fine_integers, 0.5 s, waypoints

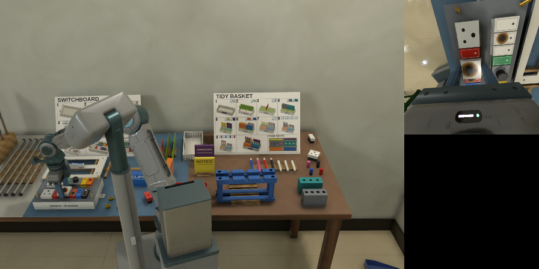R 397 382 70, 0 0 -100, 95 -31 0, 49. Base. Camera -884 161 1064, 81 -24 -54, -30 -95 -2
39658,38191,7014,25455,18392,50,4865,0,0,0

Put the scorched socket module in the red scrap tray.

37233,37246,14941,21931,22405,-49,3876,-3,0,0
